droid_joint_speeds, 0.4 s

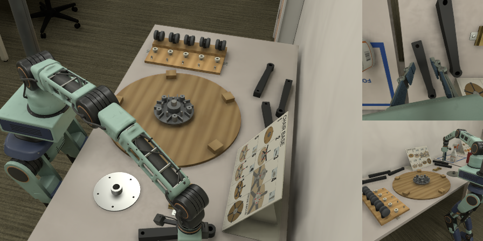R joints 32 73 6 39 -6 69 -44, 627 -350 51, 0 0 -100, -27 96 0, 50. Torso joints 388. Base. Camera 724 -862 1116, -17 69 -70, 97 25 1

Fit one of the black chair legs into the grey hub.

[0.02, -0.03, 0.02, 0.04, 0.02, -0.04, -0.01, 0.64, 0.000, 0.000, 0.000, 0.000]
